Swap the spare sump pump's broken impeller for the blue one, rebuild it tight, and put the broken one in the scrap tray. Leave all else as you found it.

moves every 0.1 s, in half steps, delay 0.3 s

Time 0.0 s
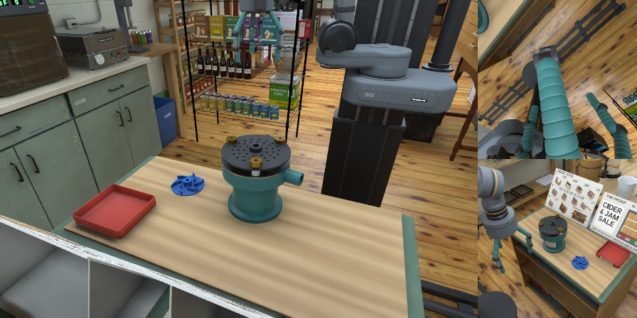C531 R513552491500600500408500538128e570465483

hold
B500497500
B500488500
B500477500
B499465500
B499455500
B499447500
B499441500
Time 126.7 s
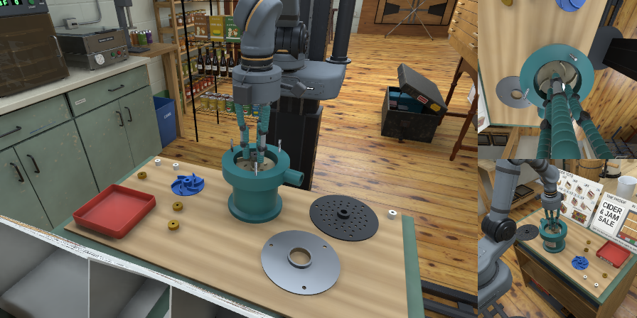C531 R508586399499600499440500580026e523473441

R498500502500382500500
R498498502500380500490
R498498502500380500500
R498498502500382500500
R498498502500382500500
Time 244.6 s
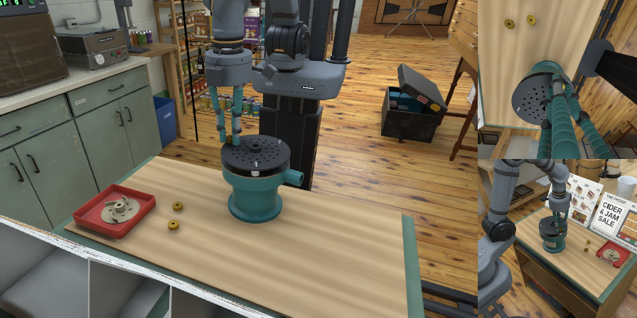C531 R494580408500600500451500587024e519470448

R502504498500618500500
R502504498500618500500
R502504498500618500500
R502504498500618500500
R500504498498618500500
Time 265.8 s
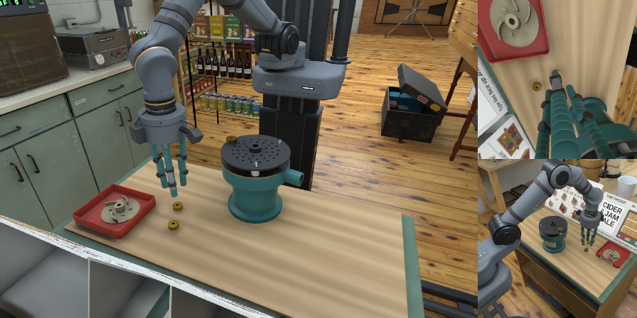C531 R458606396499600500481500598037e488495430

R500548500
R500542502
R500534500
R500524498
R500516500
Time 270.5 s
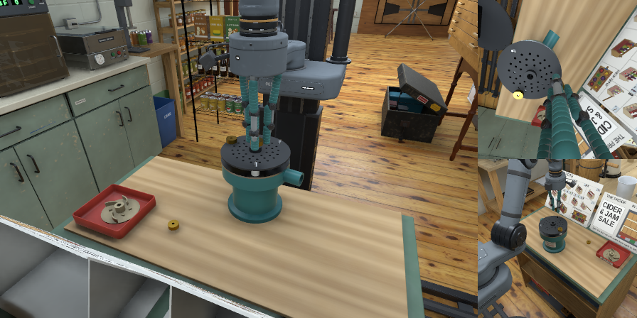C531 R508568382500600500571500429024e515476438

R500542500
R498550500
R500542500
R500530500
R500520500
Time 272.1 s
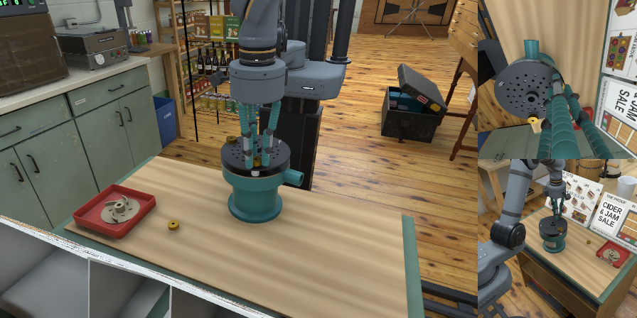C531 R508580382500600500513500401024e515479434

R500504500500616498500
R500504500500616498500
R500504500500616498500
R500504500500616498500
R500504500500616498500
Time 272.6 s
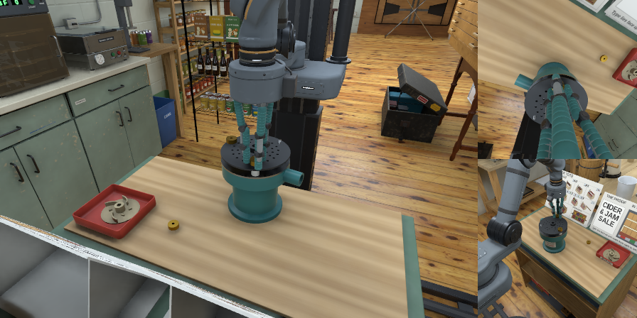C531 R508580382500600500426500433024e518478433

R500504500500616498500
R500504500500616498500
R500504500500616498500
R500504500500616498500
R500504500500616498500
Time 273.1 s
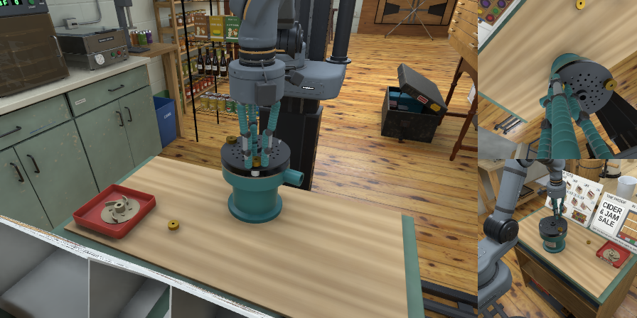C531 R507580382500600500406500533024e521478432

R500504498500616500500
R500504498500616500500
R500504498500616500500
R500504498500616500500
R500504498500616498500
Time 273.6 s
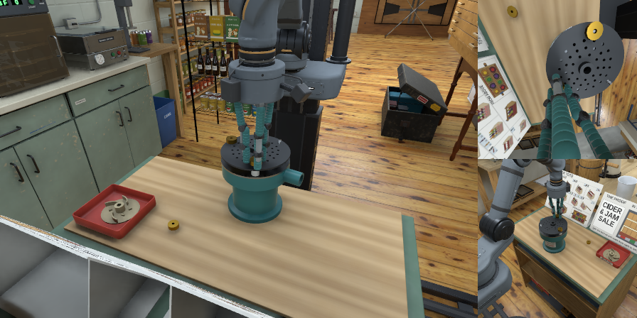C531 R507580382500600500484500599024e524478432

R500504498500614498500
R500504498500614500500
R500504498500616500500
R498504498500616500500
R498504498500616500500
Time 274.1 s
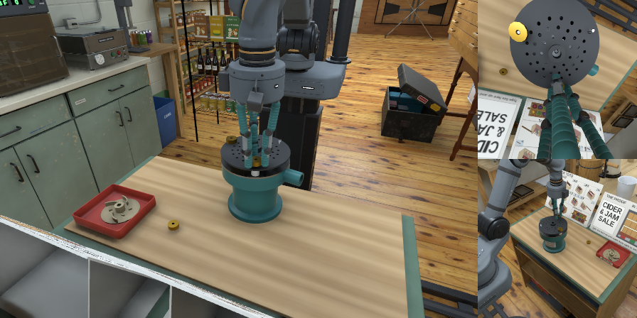C531 R508580382500600500584500554024e526479431

R498504498500608500500
R498504498500568500500
R498504498500526500500
hold
hold
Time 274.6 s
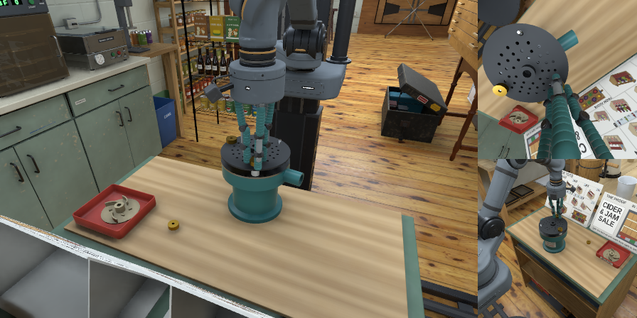C531 R508580382500600500591500457024e529481431

R498502500500498500510
R498500500500486500509
R498498500500446500500
R500498500500404500500
R500500500500386500500
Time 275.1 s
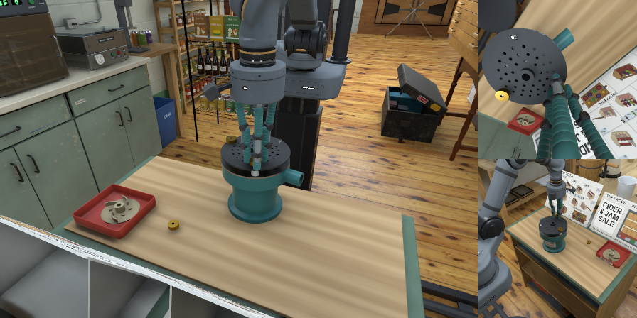C531 R508580382500600500589500454026e529481431

R500500500500382500500
R500500500500380500500
R500500500500380498500
R498500500500382498500
R498500500498382500500
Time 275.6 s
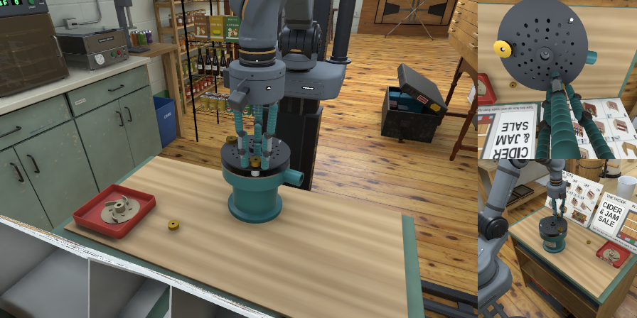C531 R507580382499600500590500544033e528480431

R500500500498382500500
R500500500500382500500
R500500500500382500500
R500500500500380500500
R500500500500380500500
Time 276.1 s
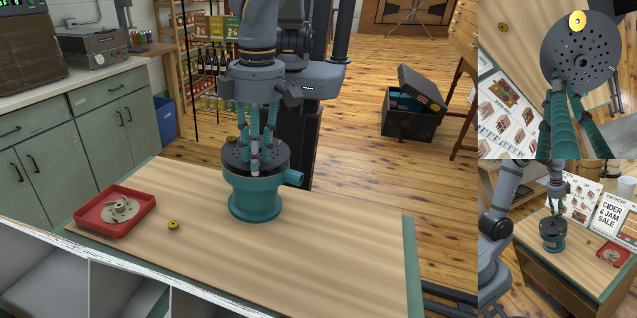C531 R507580382500600500512500599033e524478432

R500500500500382500500
R500500500500382498500
R500500500500382498500
R500500500500382500500
R500500500500380500500
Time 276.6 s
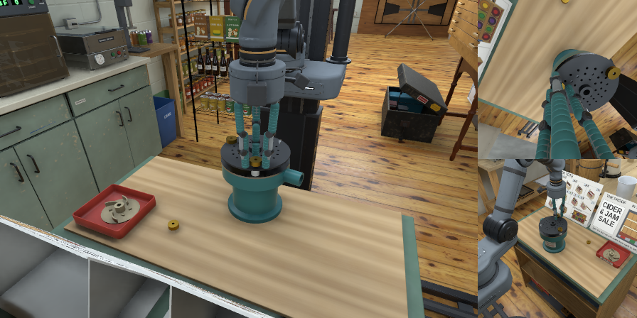C531 R507580382499600500411500545033e521478432

R500500500500380500500
R498500500500382500500
R500500500500382500500
R500500500500390500500
R500500500500430500500
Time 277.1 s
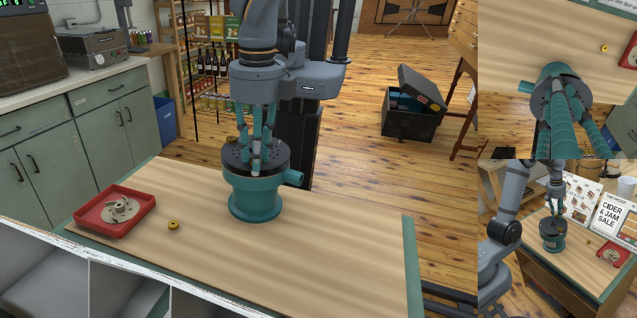C531 R507580382500600500420500440033e518478433

hold
hold
R500500500500500500500
hold
hold
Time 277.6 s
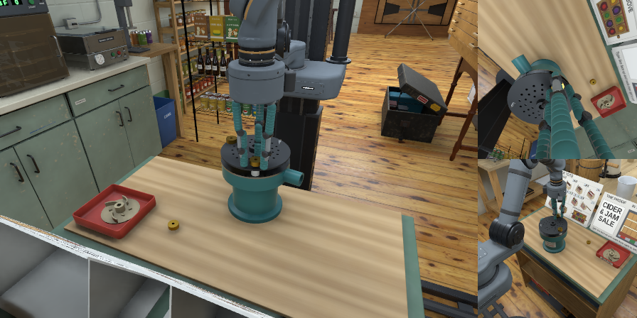C531 R507580382500600500472500404033e516478434

R500500500500504500484
R500500500500516500500
R500500500500554500500
R502500500500594498500
R500500500500616500500
R498500500500620500500
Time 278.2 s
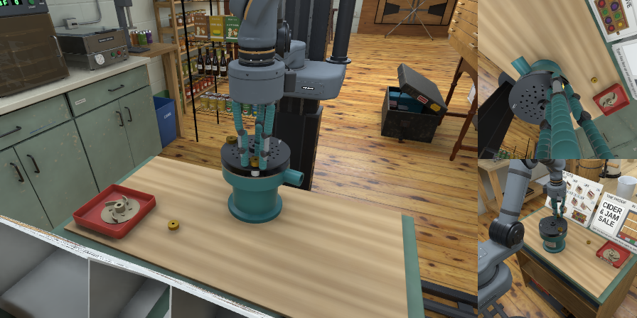C531 R507580382500600500463500407027e516478434

R498500500500620500500
R498500500500620500500
R498500500500618500490
R498500500500618498500
R498500500500620498500
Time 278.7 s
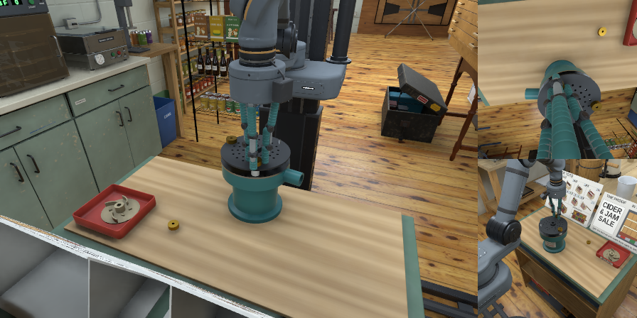C531 R508580382500600500401500488024e519478433

R500500500500620500500
R500500500500618500500
R500500500500618500500
R500500500500620498500
R500500500500620498500
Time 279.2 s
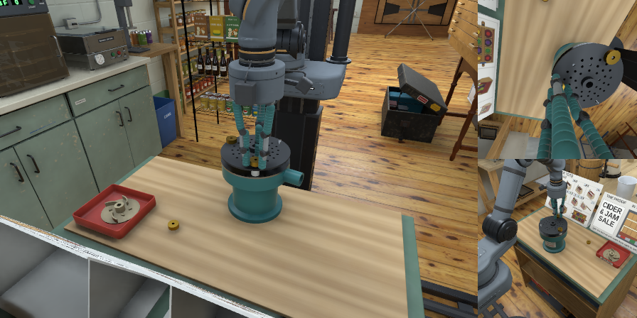C531 R507580382500600500445500583024e522478432

R500500500500618498500
R500500500500618500500
R500500500500620500500
R500502498500620498500
R498502498500618498500
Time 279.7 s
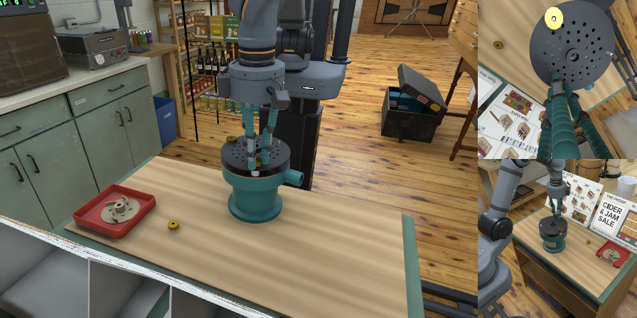C531 R507580382500600500550500586024e525478432

R498502498500618500500
R498500498500618500500
R498500498500612500500
R498500498500570500500
hold
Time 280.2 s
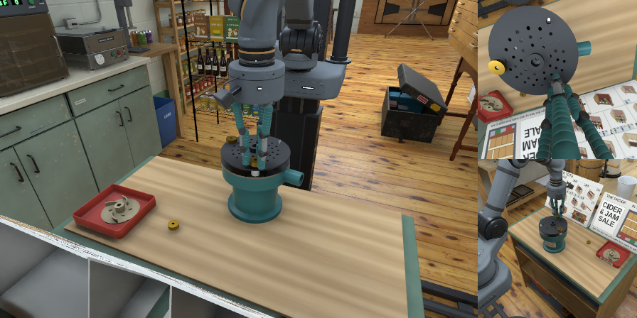C531 R507580382500600500600500493024e528480431

R498500498500504500500
R498500498500500500500
hold
R498500498500498500510
R498500498500494500509
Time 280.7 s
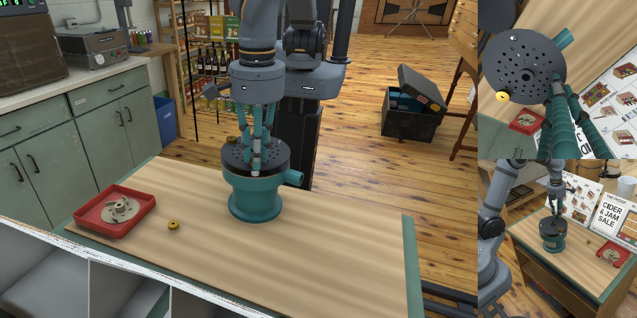C531 R508580382500600500588500452024e529480431

R498500498500484500500
R502500500500446500500
R502500502500404500500
R500500500500384500500
R498502500500382500500
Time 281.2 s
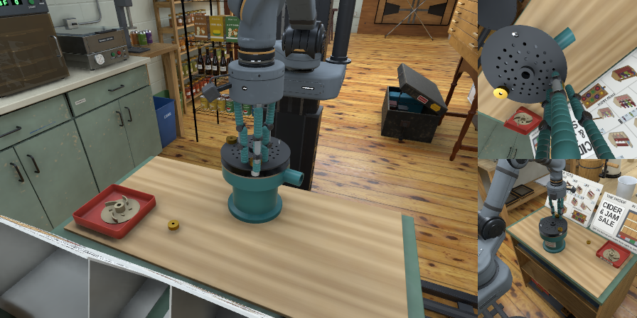C531 R507580382500600500592500461033e529480431

R500500500500380500500
R500500500500380500500
R500500500500382500500
R500500500500382500500
R500500500500382500500
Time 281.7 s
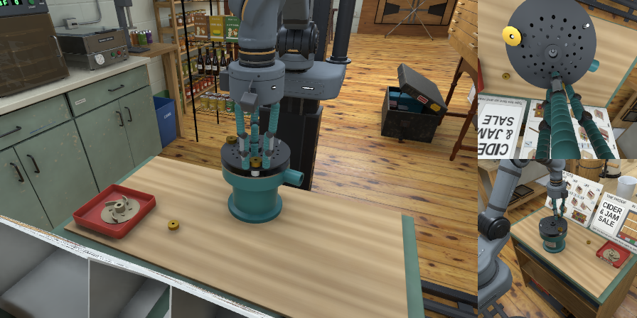C531 R507580382500600500578500563033e526479431

R500500502500382498500
R500500500500380498500
R500500500500380500500
R500500500500382500500
R500500500500382500500
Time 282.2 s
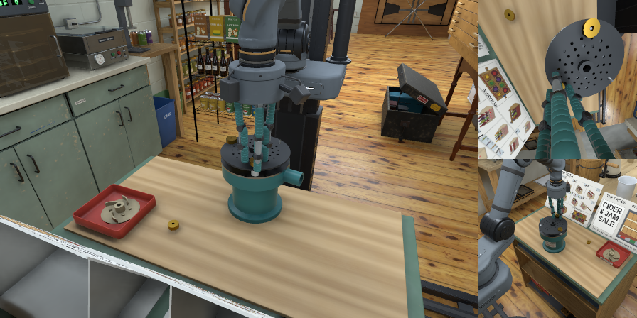C531 R507580382500600500479500598033e523478432

R500500500500382498500
R500500500500380498500
R500500500500380500500
R500500500500382500500
R500500500500382500500
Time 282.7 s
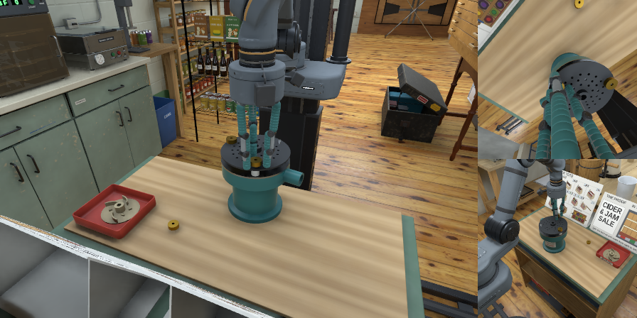C531 R507580382500600500403500524033e520478432

R498500500500382498500
R500500500500382498500
R500500500500388500500
R500500500500430500500
R500500500500476500500
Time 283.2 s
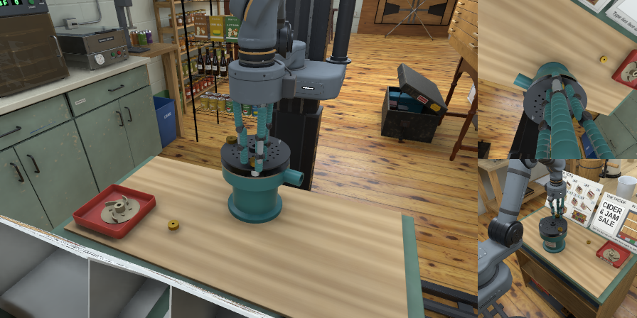C531 R507580382500600500435500424033e517478433

hold
R500500500500500500500
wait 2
R500500500500504500484
R500500500500514500500
R500500500500554500500e513498498
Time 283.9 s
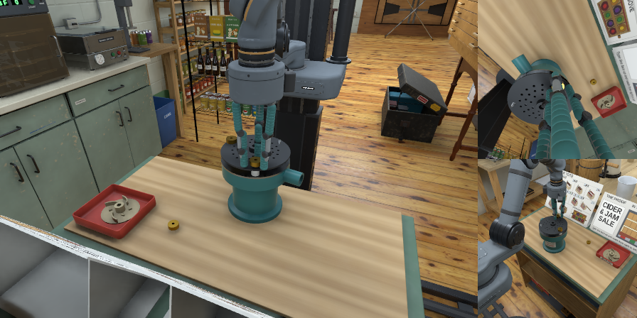C531 R507580382500600500473500404033e516479434

R500500498500596500500
R500500498500616500500
R498500498500620500500
R498500498500620500500
R498500498500618500490
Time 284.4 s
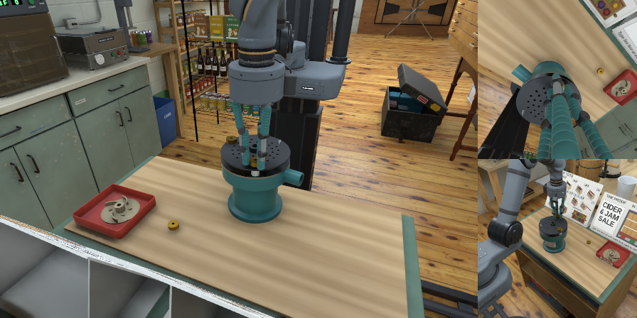C531 R507580382500600500447500415025e517479433

R498500500500618500500
R498500500500620500500
R498500500500620500500
R498500500500620500500
R498500500500618500500
